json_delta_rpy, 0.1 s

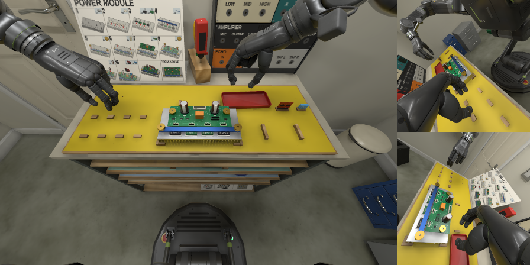R 504 -124 172, 0 2 -100, 38 93 2, 34, tips 14 22 125, 24 71 125, 7 71 126, -10 40 66, -22 39 60. L 443 268 146, 0 0 -100, 17 98 0, 34, tips 15 -22 124, 24 -71 125, 7 -71 125, -10 -40 66, -21 -39 60. Base. Head 0 45. Camera 180 1 410, 54 0 -84, 0 -100 0

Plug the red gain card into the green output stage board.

{"right": {"position": {"x": 4.7, "y": -23.5, "z": -0.3}, "rotation": {"roll": 0.0, "pitch": 0.2, "yaw": -7.7}, "grip": 0.36}}
